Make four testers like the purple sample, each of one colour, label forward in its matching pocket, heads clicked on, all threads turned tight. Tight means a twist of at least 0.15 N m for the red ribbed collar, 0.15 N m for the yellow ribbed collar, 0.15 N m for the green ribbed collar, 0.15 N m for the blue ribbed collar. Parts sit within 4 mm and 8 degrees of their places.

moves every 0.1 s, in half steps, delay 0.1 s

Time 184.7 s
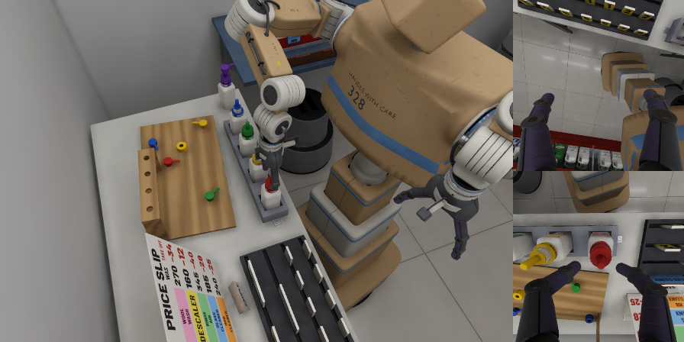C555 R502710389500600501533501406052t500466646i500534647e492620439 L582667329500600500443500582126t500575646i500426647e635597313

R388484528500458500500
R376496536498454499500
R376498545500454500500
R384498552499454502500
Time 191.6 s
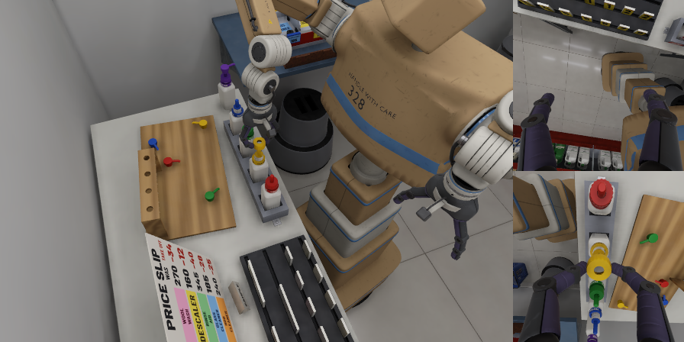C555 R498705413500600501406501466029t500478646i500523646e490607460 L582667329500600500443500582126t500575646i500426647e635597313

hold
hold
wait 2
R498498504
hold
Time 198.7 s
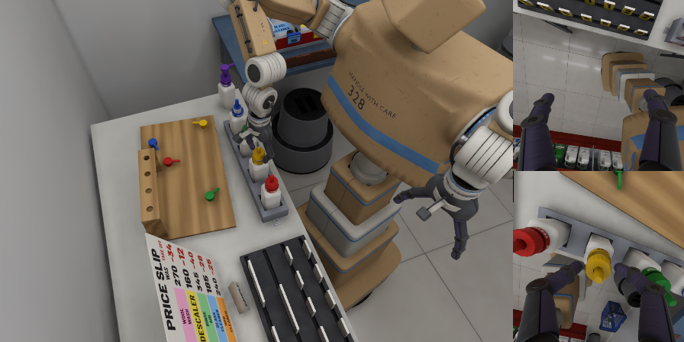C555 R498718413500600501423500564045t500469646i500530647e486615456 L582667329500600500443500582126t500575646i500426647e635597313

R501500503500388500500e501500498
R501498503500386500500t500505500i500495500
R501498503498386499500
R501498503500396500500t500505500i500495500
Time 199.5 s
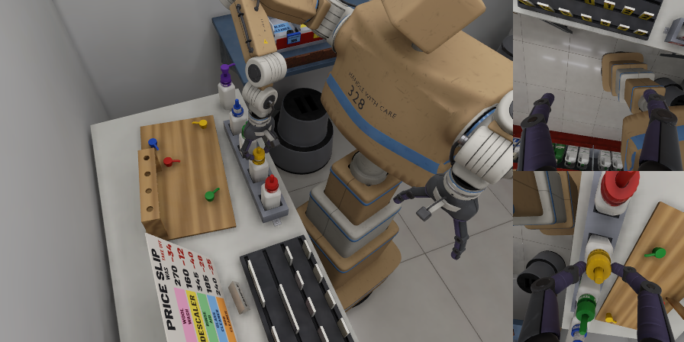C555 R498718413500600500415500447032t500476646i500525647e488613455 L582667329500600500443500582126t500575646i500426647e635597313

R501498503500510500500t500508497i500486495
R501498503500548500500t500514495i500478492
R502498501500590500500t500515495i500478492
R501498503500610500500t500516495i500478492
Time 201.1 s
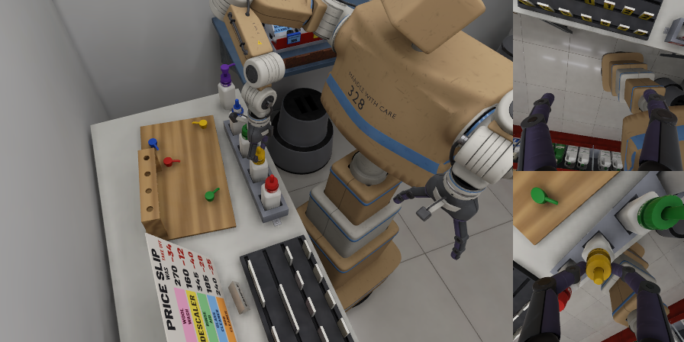C555 R498718413501600500568500573029t500477646i500523646e481623459 L582667329500600500443500582126t500575646i500426647e635597313

R502498501500616500500e496510498
R502498501500616500500
R501498503500614500500
R501498503500612500500e498508499
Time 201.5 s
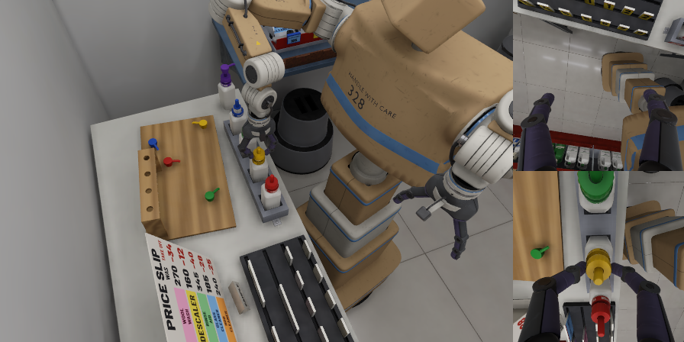C555 R498718413500600500600500507029t500477646i500523646e480626459 L582667329500600500443500582126t500575646i500426647e635597313

R501498503500616500500
R501498503500614500500
R501498503500616500500e502498496
R501498503500614500500e504490495
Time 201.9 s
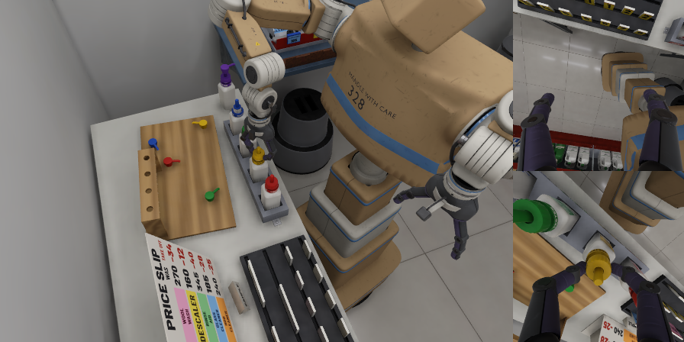C555 R498719413500600500571500430029t500477646i500523646e480627459 L582667329500600500443500582126t500575646i500426647e635597313

R501498503500614500500
R501498503500614500500
R501498503500614500500e501500498
R501498503500616500500e506488496
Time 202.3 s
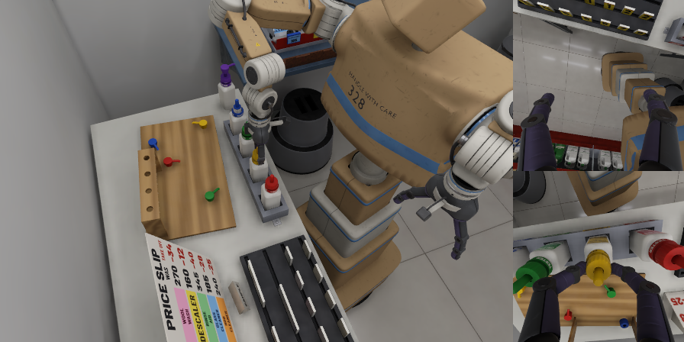C555 R498719413500600500495500400029t500477646i500523646e480627458 L582667329500600500443500582126t500575646i500426647e635597313

R503498503500608500500t500512496i500483495
R504498502498564499500t500504499i500494499
R501498503498508499500t500499500i500501500
R501498503500450500500t500497500i500503500
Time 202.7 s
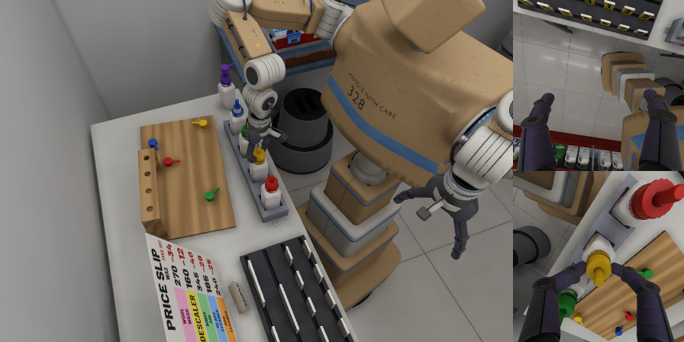C555 R498719413500600500440500420030t500476646i500524647e480627459 L582667329500600500443500582126t500575646i500426647e635597313

R501498503500408500500t500495500i500505500e506486496
R501498503500390500500t500493500i500507500
R501498503500386500500t500495500i500505500
R502498501500388500500
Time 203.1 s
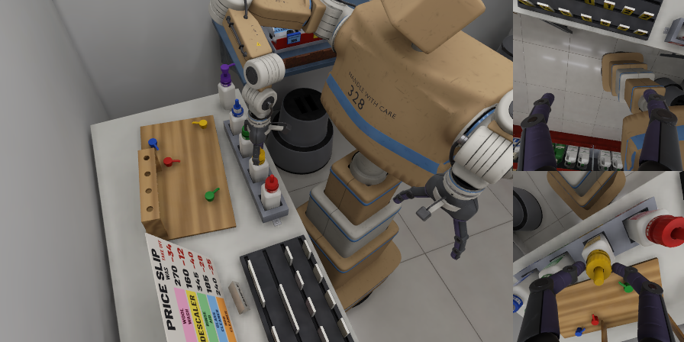C555 R498719413500600500502500400042t500470646i500529647e481624458 L582667329500600500443500582126t500575646i500426647e635597313

R502498501500386500500
R501498503500386500500e505486498
R501496503500386500500
R501496503498386499500
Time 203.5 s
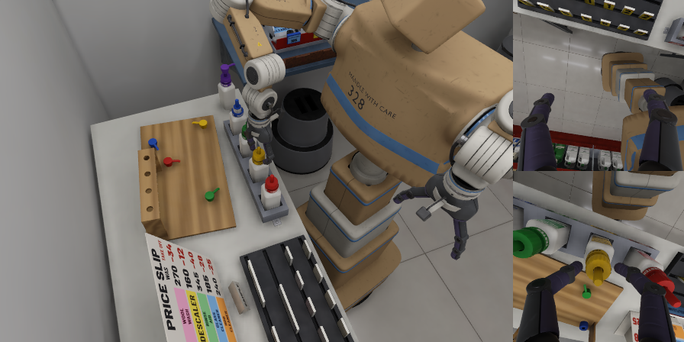C555 R498719413500600500576500434045t500469646i500531647e482622458 L582667329500600500443500582126t500575646i500426647e635597313

R501498503500386500500e505488498
R501498503500388500500
R501498503500388500500
R501498503500386500500e507490494
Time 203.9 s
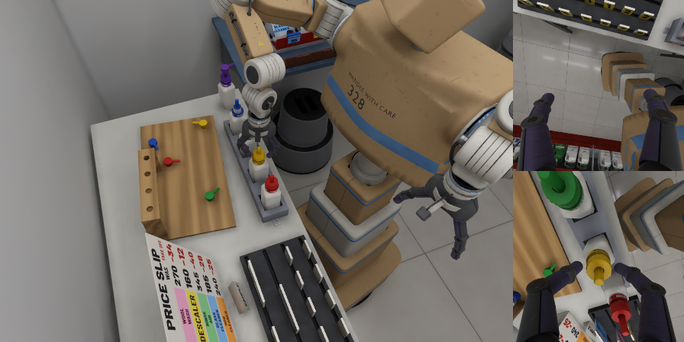C555 R498719413500600500598500522045t500469646i500531647e483620457 L582667329500600500443500582126t500575646i500426647e635597313

R501498503500386500500
R502496501498386499500e509486495
R501498503498386499500
R501498503499388502500
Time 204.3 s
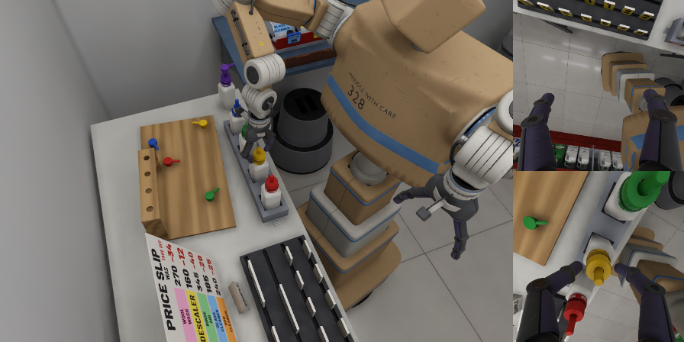C555 R498719413501600500548500587045t500469646i500531647e485617456 L582667329500600500443500582126t500575646i500426647e635597313

R501498503499388502500
R501498503500388500500
R501498503500388500500
R501496503500386500500
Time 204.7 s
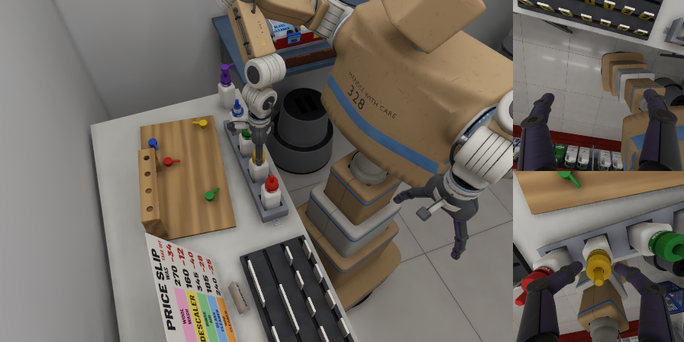C555 R498719413500600500479500598045t500469646i500531647e486615455 L582667329500600500443500582126t500575646i500426647e635597313

R501496503500384500500
R501498503500388500500e496508500
R501498503500388500500t500505500i500495500
R501498503500386500500
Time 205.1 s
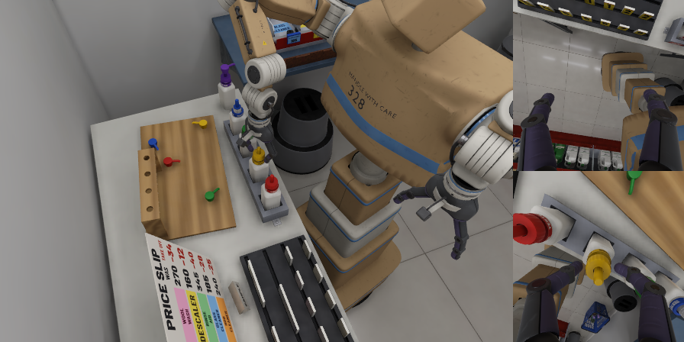C555 R498719413500600500408500539044t500470646i500530647e486615455 L582667329500600500443500582126t500575646i500426647e635597313

R501498503500394500500t500505500i500495500
R502498501500434500500t500505500i500495500
R501498503500476500500t500505500i500495500
Rt500505500i500495500
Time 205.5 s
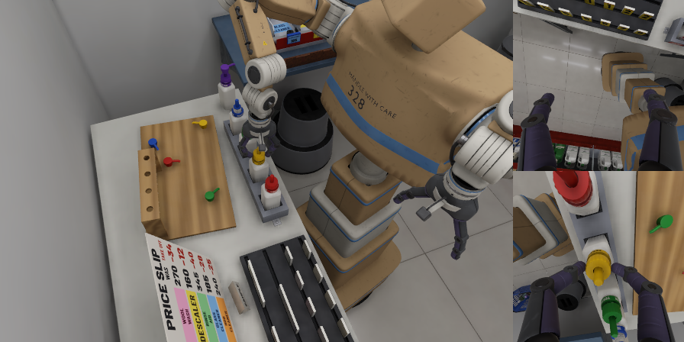C555 R498719413500600500400500490033t500475646i500525647e487614455 L582667329500600500443500582126t500575646i500426647e635597313

Rt500503499i500496499
R501498503500508500500t500509497i500487496
R501498503500546500500t500516494i500477491
R501498503500588500500t500520492i500471487
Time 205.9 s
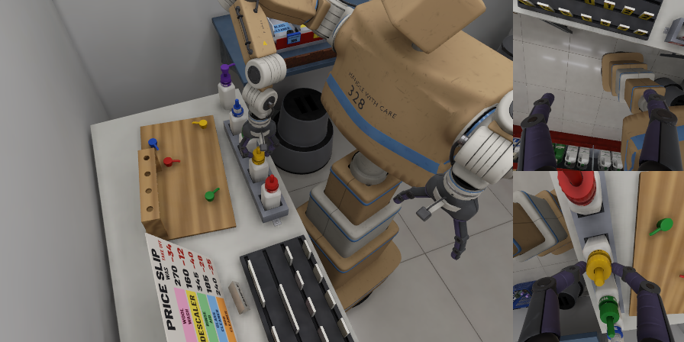C555 R498719413500600501400500496030t500477646i500524647e487615455 L582667329500600500443500582126t500575646i500426647e635597313

R501498503498606499500
R501498503500610500500t500520492i500471488
R501498503500612500500
R501498503500612500500e495510502
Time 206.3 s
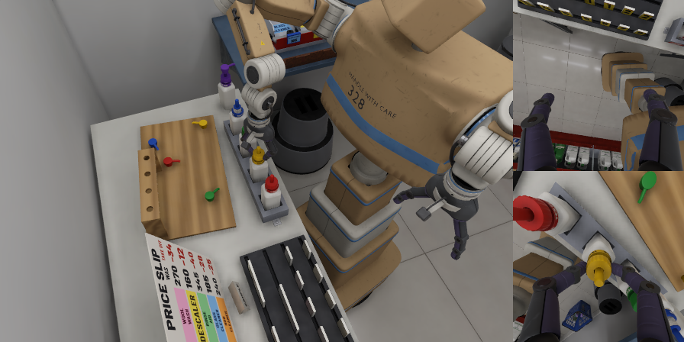C555 R498719413501600501425500566028t500478646i500523646e484618456 L582667329500600500443500582126t500575646i500426647e635597313

R501498503499612502500
R501498503500610500500
R501498503500610500500
R501498503500612500500
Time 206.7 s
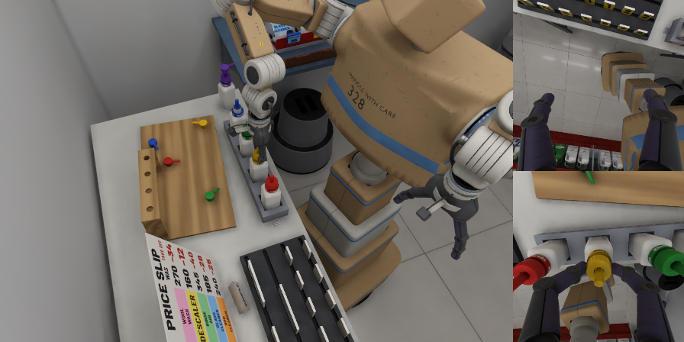C555 R498719413501600500497500600028t500478646i500523646e483621457 L582667329500600500443500582126t500575646i500426647e635597313

R502498501500610500500e496510498
R502498501500610500500
R501498503500610500500
R501498503500610500500
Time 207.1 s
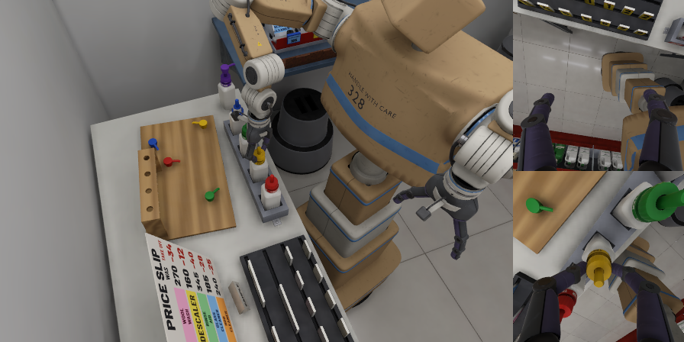C555 R498719413500600500571500570028t500478646i500523646e481623458 L582667329500600500443500582126t500575646i500426647e635597313

R501498503500608500500e499508497
R501498503500608500500
R501498503500610500500
R501498503500606500500
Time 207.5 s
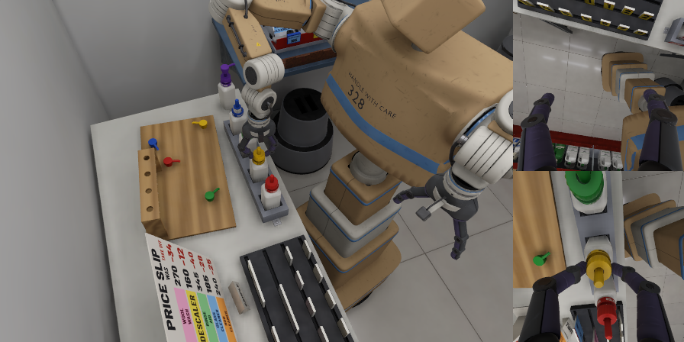C555 R498719413500600500600500497028t500478646i500523646e480625459 L582667329500600500443500582126t500575646i500426647e635597313

R501498503500588500500
R502498501500566500500
R501498503500556500500e502502496
R501498503500552500500
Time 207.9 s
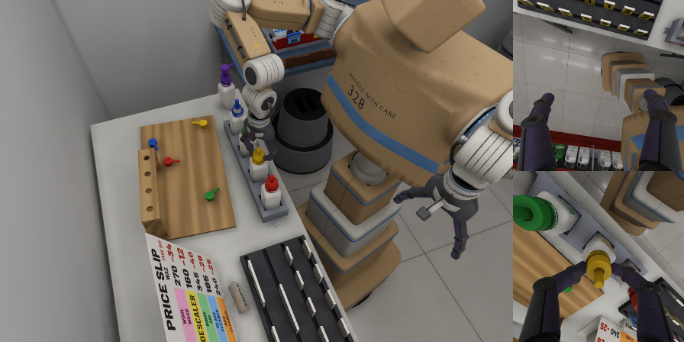C555 R498719413500600500581500441028t500478646i500523646e480627459 L582667329500600500443500582126t500575646i500426647e635597313

R501498503500552500500
R501498503500552500500
R501498503500552500500
R501498503500550500500e504492495
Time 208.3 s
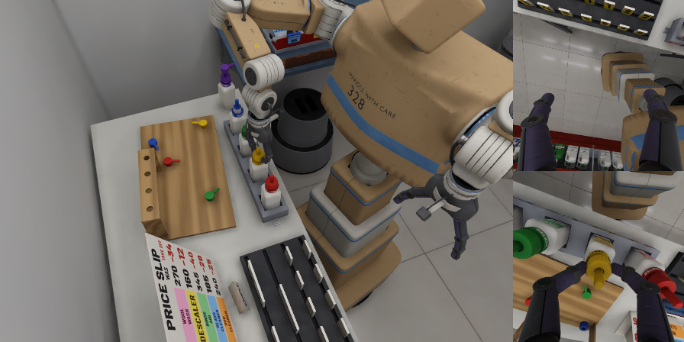C555 R498719413500600500552500415028t500478646i500523646e479628459 L582667329500600500443500582126t500575646i500426647e635597313

R501498503500552500500e507484494
R504496502500552500500
R504496502500552500500
R501498503500554500500
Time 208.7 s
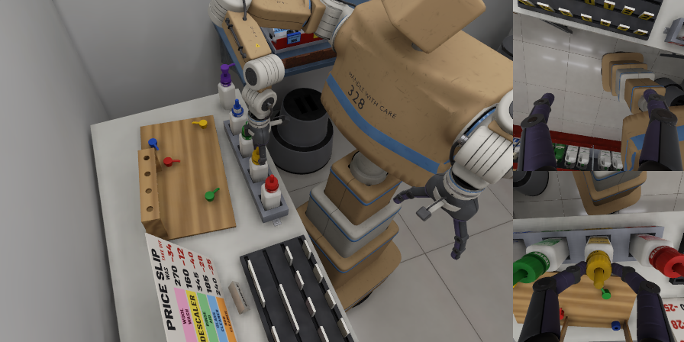C555 R498719413500600500517500401028t500478646i500523646e480627458 L582667329500600500443500582126t500575646i500426647e635597313

R499498502500554500500
R501498503500552500500
R501498503500494500500
hold
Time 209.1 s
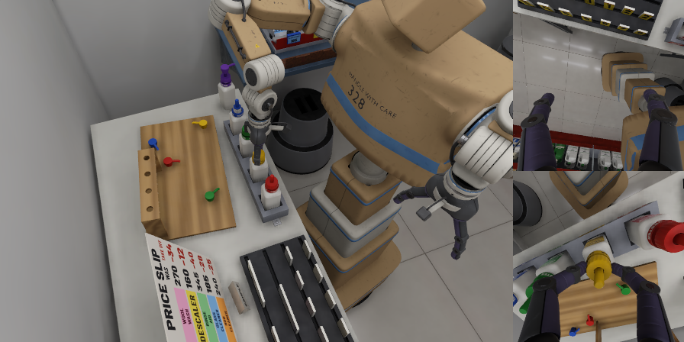C555 R498719413500600500484500401029t500478646i500523646e480628458 L582667329500600500443500582126t500575646i500426647e635597313

hold
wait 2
Rt500516494i500476491
Rt500506498i500491497
Rt500499500i500501500
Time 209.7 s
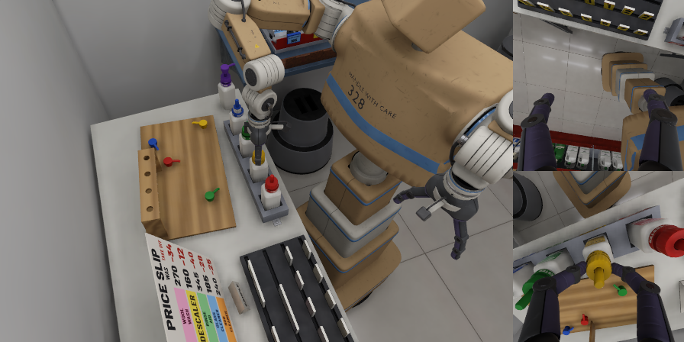C555 R498720413500600500495500400031t500477646i500524646e480628458 L582667329500600500443500582126t500575646i500426647e635597313

Rt500497500i500503500
Rt500495500i500504500
Rt500491500i500508500
Ri500506500
Rt500496500
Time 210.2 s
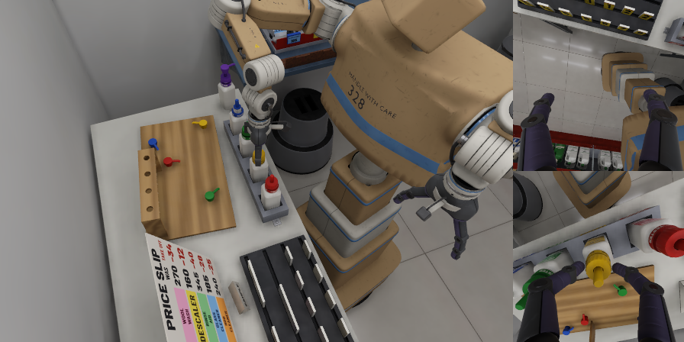C555 R498719413500600500495500400045t500468646i500530646e480628458 L582667329500600500443500582126t500575646i500426647e635597313

hold
hold
R501482503
R499464502
R488454497497494503500e516452509
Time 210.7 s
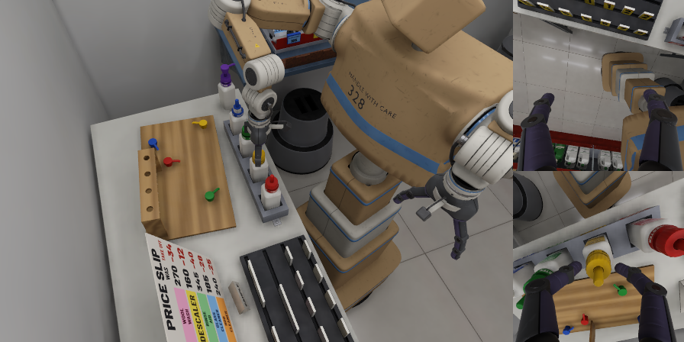C555 R498716413500600500495500400047t500468646i500532646e480626459 L582667329500600500443500582126t500575646i500426647e635597313

R474454489491488507500i500499500e514452517
R449484476485480515500t500506499i500492499e502482516
R424518463480470522500t500501500i500499500e490516513
R409540459476464525500t500508499i500489498e483536514
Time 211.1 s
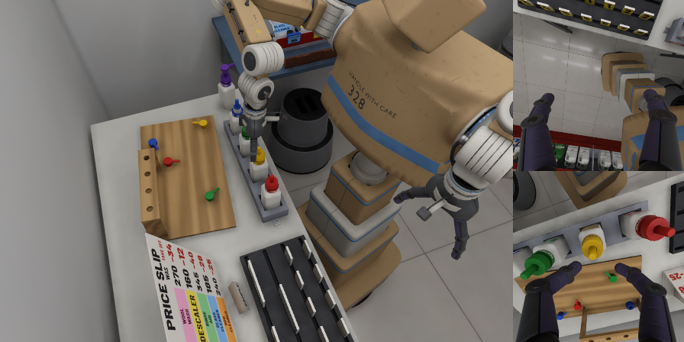C555 R489712409493599492507492401042t500470645i500529646e481621462 L582667329500600500443500582126t500575646i500426647e635597313

R403548456477462529500t500498501i500502501
R400550455476462535500i500503501
R400550455475464537500
R399552452476464540500
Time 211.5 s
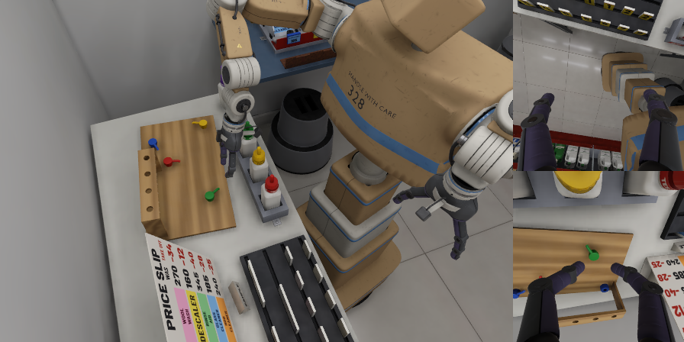C555 R465724397475592469540480411043t500469646i500529647e477632466 L582667329500600500443500582126t500575646i500426647e635597313

R400552455480466541500
R402552455482466542500
R400552455483468545500e494592508
R403550456485472546500e501596498
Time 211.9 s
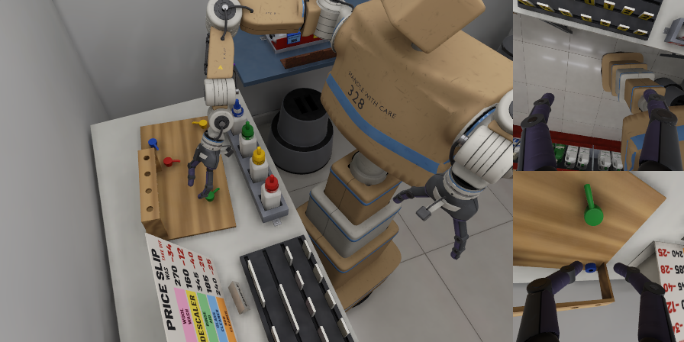C555 R443735385460577450566486426044t500469646i500530647e474648467 L582667329500600500443500582126t500575646i500426647e635597313

R412546462486476542500e509592489
R436532472490482533500e512572483
R460520483494488524500
R484508491496494514500
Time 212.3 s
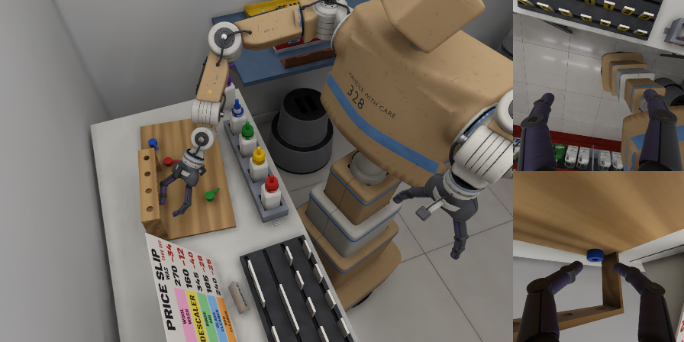C555 R429742379452564440577498436044t500469646i500530647e476662464 L582667330500600500443500582126t500575646i500426647e635597313

R496502498
hold
hold
hold
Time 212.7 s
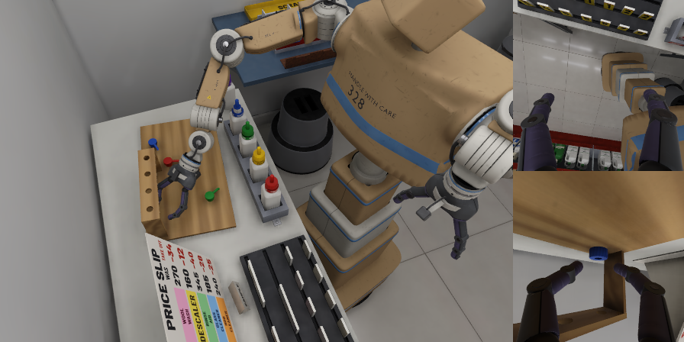C555 R427742378451562439578500437044t500469646i500530647e477663464 L582667330500600500443500582126t500575646i500426647e635597313

hold
R498504495
R490514487498502499500
R483524478
R478528471t500506500i500495500
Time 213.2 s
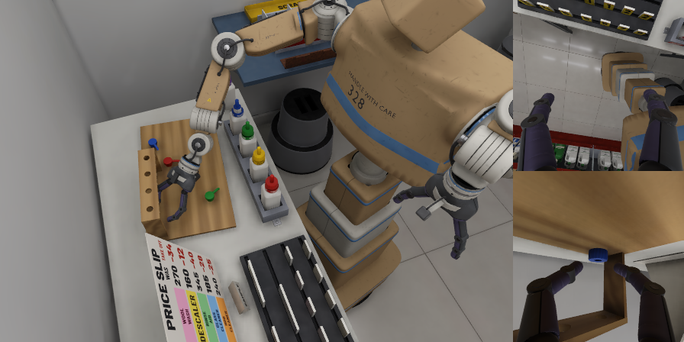C555 R425746375450561439578499437044t500469646i500530647e479667459 L582667330500600500443500582126t500575646i500426647e635597313

R481522474
R487514484t500506500i500495500
R494504493t500506500i500495500
Rt500506500i500495500
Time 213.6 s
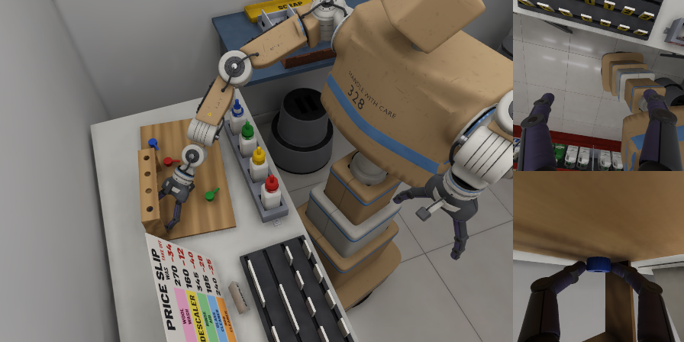C555 R422750371450561439578499437034t500475646i500526647e483674452 L582667329500600500443500582126t500575646i500426647e635597313

Rt500501499i500498499
Rt500506498i500489497
Rt500512495i500480493
Rt500516494i500476491
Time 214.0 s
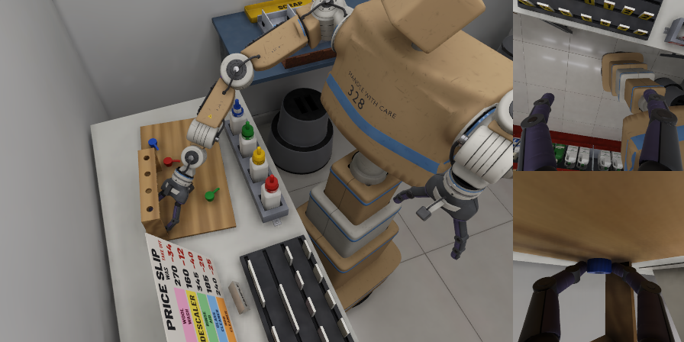C555 R422750371450561439577500437031t500477646i500524647e483674452 L582667329500600500443500582126t500575646i500426647e635597313

R503496503
Rt500516495
hold
hold
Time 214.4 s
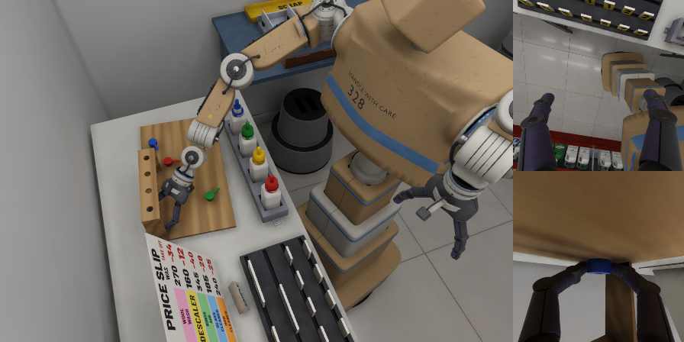C555 R422750371450561439577500437029t500478646i500523646e483674452 L582667329500600500443500582126t500575646i500426647e635597313

hold
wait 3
R509482510
R516468524
R526454550
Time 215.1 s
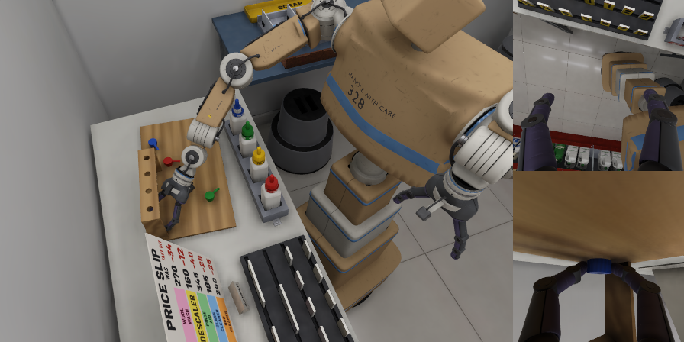C555 R423747373450561439577500437029t500478646i500523646e480670456 L582667329500600500443500582126t500575646i500426647e635597313

R537450577
R546450596502496501500
R546456600506488502500e485458616
R538452579514470508500e495464598
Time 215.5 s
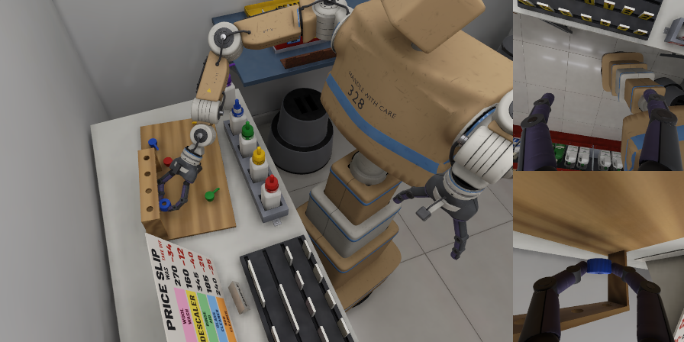C555 R432737391451562438579502439029t500478646i500523646e474659479 L582667330500600500443500582126t500575646i500426647e635597313

R526444550522452516500e500460570
R515448520523444518500
R506456501520446519500e501470513
R501464494515450520500e499484502
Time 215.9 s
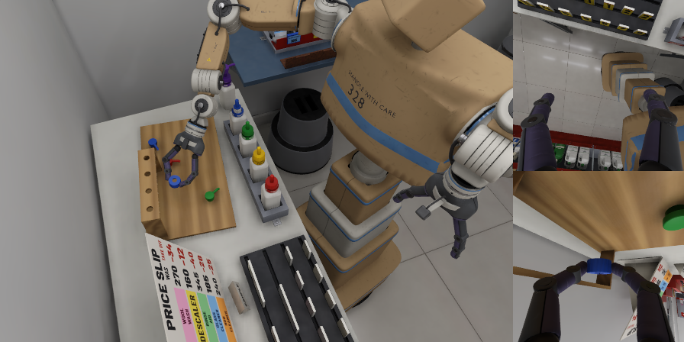C555 R436728397465566433593518469029t500478646i500523646e474651490 L582667330500600500443500582126t500575646i500426647e635597312

R503464493514452519500e499480493
R506458496516442524500e498468488
R508448501516426533500e499464487
R514448513518418538500e501462487
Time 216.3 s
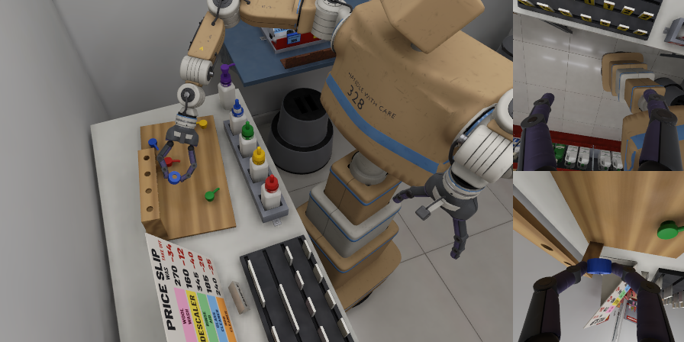C555 R437720396482569430593536511029t500478646i500523646e474644489 L582667330500600500443500582126t500575646i500426647e635597313

R519452521519420537500e501468492
R521460527517432531500
R521468527513446525500
R522474529514450523500e503474493
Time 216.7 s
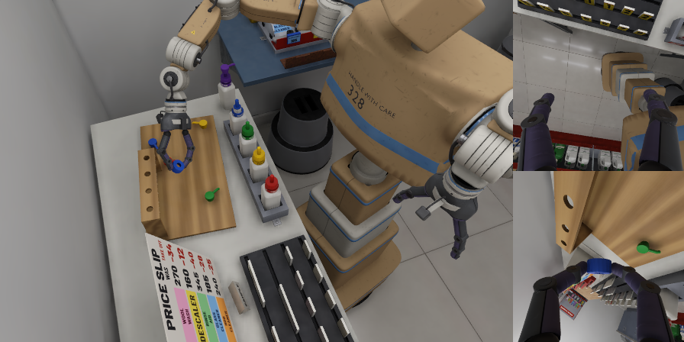C555 R441712400501575434562551559029t500478646i500523646e475637489 L582667330500600500443500582126t500575646i500426647e635597313

R526472535515444526500e504476491
R530468546519430532500e506468487
R536464553522418535500e508458482
R538464553524414536500e508456475
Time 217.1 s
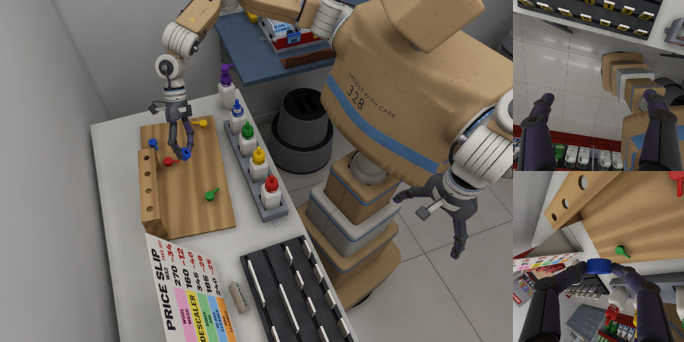C555 R447705411512585449508550586029t500478646i500523646e477630488 L582667330500600500443500582126t500575646i500426647e635597313

R538470549523422532500e509460473
R532476538520438524500e507468473
R525482533518450519500e507472473
R531482539524438521500e511468470
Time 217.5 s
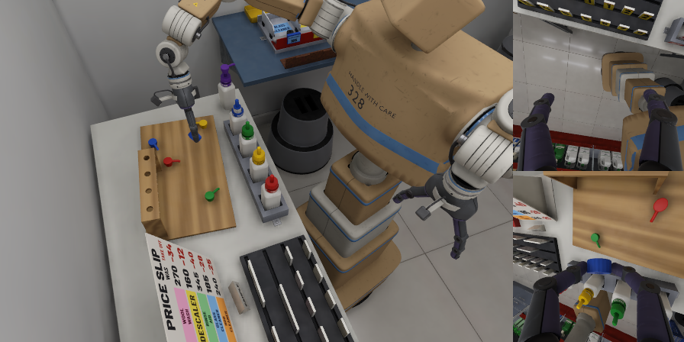C555 R453701419515593467462536585029t500478646i500523646e479623485 L582667330500600500443500582126t500575646i500426647e635597313

R540480550530424526500
R544478556536416528500
R544480556539418526500
R537486546535434519500e528450460
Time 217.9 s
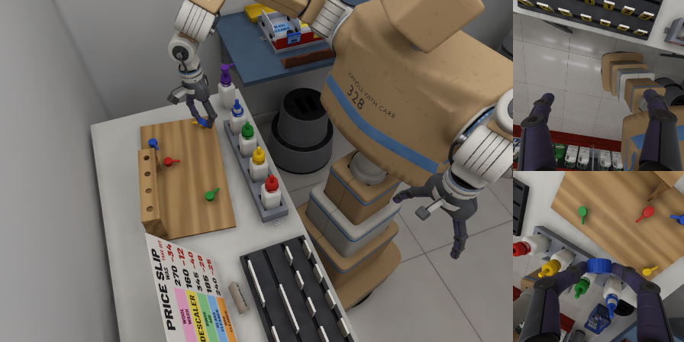C555 R460697430507600495417509555029t500478646i500523646e483612480 L582667330500600500443500582126t500575646i500426647e635597313

R529492539530450515500
R532498542536448513500
R540504550545440513500
R548512560557432514500e536472415
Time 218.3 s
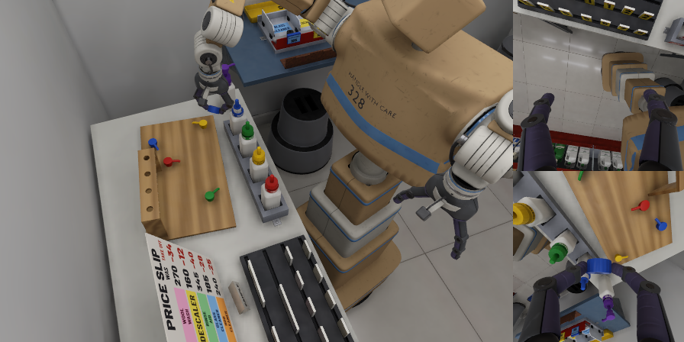C555 R468696442489596525401487509029t500478646i500523646e489605471 L582667330500600500443500582126t500575646i500426647e635597313

R555524569569426512500e546482383
R555532569575432508500e546512357
R552536566574442506500e554542345
R537530551556460502500e544552377
